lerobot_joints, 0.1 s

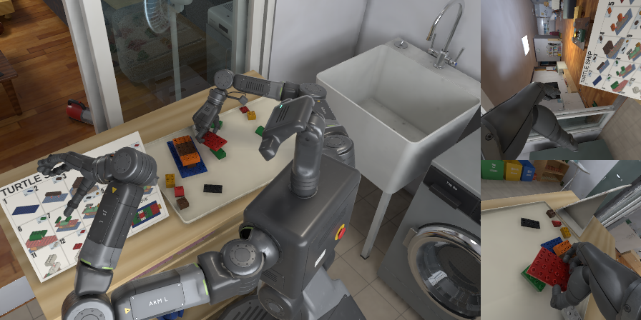R joints 77 50 -71 77 111 -77 -66, 516 -250 74, 0 -1 -100, 4 100 -1, 33, tips 14 13 111, 16 78 108, 7 45 62, -10 43 56, -22 42 51. L joints 98 63 -45 126 52 -110 1, 425 370 412, 37 69 -63, -92 36 -15, 96, tips 15 12 123, 21 -106 124, 4 -106 125, -13 -107 122, -28 -104 102. Torso joints 275. Base. Camera -268 670 1201, 40 -57 -72, -80 -60 4
{"right_j1.pos": 76.9, "right_j2.pos": 50.1, "right_j3.pos": -71.4, "right_j4.pos": 76.9, "right_j5.pos": 111.4, "right_j6.pos": -77.1, "right_j7.pos": -65.7, "right_grip.pos": 35, "right_thumb_x.pos": 14.4, "right_thumb_y.pos": 13.3, "right_thumb_z.pos": 110.8, "right_index_x.pos": 16.2, "right_index_y.pos": 78.0, "right_index_z.pos": 108.4, "right_middle_x.pos": 6.6, "right_middle_y.pos": 45.1, "right_middle_z.pos": 62.4, "right_ring_x.pos": -9.9, "right_ring_y.pos": 43.3, "right_ring_z.pos": 55.5, "right_little_x.pos": -21.7, "right_little_y.pos": 42.1, "right_little_z.pos": 51.1, "left_j1.pos": 98.2, "left_j2.pos": 63.1, "left_j3.pos": -45.1, "left_j4.pos": 125.8, "left_j5.pos": 52.2, "left_j6.pos": -109.9, "left_j7.pos": 1.0, "left_grip.pos": 100, "left_thumb_x.pos": 15.1, "left_thumb_y.pos": 12.0, "left_thumb_z.pos": 123.1, "left_index_x.pos": 21.1, "left_index_y.pos": -105.7, "left_index_z.pos": 124.2, "left_middle_x.pos": 4.0, "left_middle_y.pos": -106.2, "left_middle_z.pos": 125.3, "left_ring_x.pos": -12.5, "left_ring_y.pos": -106.9, "left_ring_z.pos": 121.5, "left_little_x.pos": -28.1, "left_little_y.pos": -104.4, "left_little_z.pos": 102.2, "t1.pos": 274.6, "forward.pos": 0.0, "left.pos": 0.0, "turn_left.pos": 0.0}

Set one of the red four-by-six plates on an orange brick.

{"right_j1.pos": 78.1, "right_j2.pos": 49.1, "right_j3.pos": -74.8, "right_j4.pos": 87.1, "right_j5.pos": 101.3, "right_j6.pos": -62.1, "right_j7.pos": -36.9, "right_grip.pos": 19, "right_thumb_x.pos": 16.3, "right_thumb_y.pos": 27.1, "right_thumb_z.pos": 108.4, "right_index_x.pos": 17.8, "right_index_y.pos": 66.1, "right_index_z.pos": 105.2, "right_middle_x.pos": 6.6, "right_middle_y.pos": 45.1, "right_middle_z.pos": 62.3, "right_ring_x.pos": -10.0, "right_ring_y.pos": 43.7, "right_ring_z.pos": 55.3, "right_little_x.pos": -20.9, "right_little_y.pos": 41.5, "right_little_z.pos": 51.2, "left_j1.pos": 98.2, "left_j2.pos": 63.2, "left_j3.pos": -45.0, "left_j4.pos": 125.9, "left_j5.pos": 52.2, "left_j6.pos": -109.7, "left_j7.pos": 1.1, "left_grip.pos": 100, "left_thumb_x.pos": 15.1, "left_thumb_y.pos": 12.0, "left_thumb_z.pos": 123.1, "left_index_x.pos": 21.1, "left_index_y.pos": -105.7, "left_index_z.pos": 124.2, "left_middle_x.pos": 4.0, "left_middle_y.pos": -106.2, "left_middle_z.pos": 125.3, "left_ring_x.pos": -12.5, "left_ring_y.pos": -106.9, "left_ring_z.pos": 121.5, "left_little_x.pos": -28.1, "left_little_y.pos": -104.4, "left_little_z.pos": 102.2, "t1.pos": 274.7, "forward.pos": -0.1, "left.pos": -0.1, "turn_left.pos": 0.0}
